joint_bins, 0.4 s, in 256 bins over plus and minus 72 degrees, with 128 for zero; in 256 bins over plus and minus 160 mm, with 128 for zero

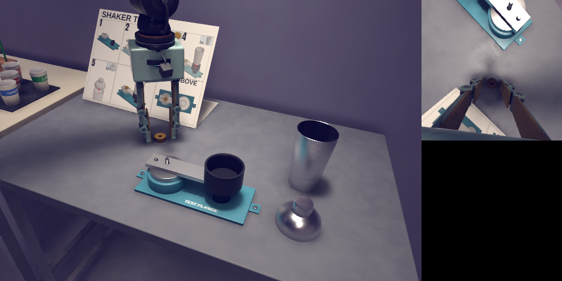R joints 34 42 114 0 25 -72, 613 -392 28, 0 0 -100, -62 79 0, 53. Torso joints 152. Camera 21 -746 467, 78 27 -56, 36 -93 5

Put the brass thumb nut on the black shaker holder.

128 128 128 128 128 128 0 128
